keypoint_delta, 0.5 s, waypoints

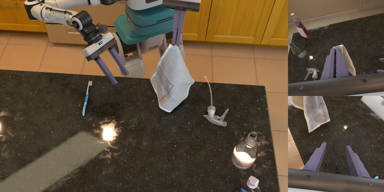R -99 1121 952, 54 69 -48, -67 0 -74, 54. L 107 916 935, -15 59 -80, -98 0 18, 3. Camera 2158, 0 80 61, 100 0 0

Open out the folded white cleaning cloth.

R499501500 L500499499496500501504500500
